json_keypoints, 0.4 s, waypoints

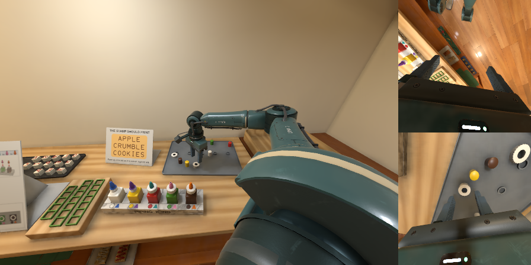R 435 -428 65, 0 0 -100, 98 -18 0, 46. L 316 156 280, 0 0 -100, 0 100 0, 110. Base. Head -48 31. Camera 89 -67 517, 57 -63 -52, -74 -67 0
{"right": {"points": [434.7, -428.0, 185.3, 402.3, -422.4, 65.3, 467.6, -434.1, 65.4]}, "left": {"points": [316.3, 156.0, 399.9, 316.3, 220.9, 279.8, 316.5, 90.9, 279.9]}, "base": [0.0, 0.0, 0.000], "head": [-0.836, 0.550]}

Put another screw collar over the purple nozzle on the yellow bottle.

{"right": {"points": [435.1, -426.5, 142.0, 403.3, -420.9, 21.9, 467.8, -432.4, 22.2]}, "left": {"points": [316.4, 156.0, 399.8, 316.3, 220.9, 279.8, 316.5, 90.9, 279.8]}}
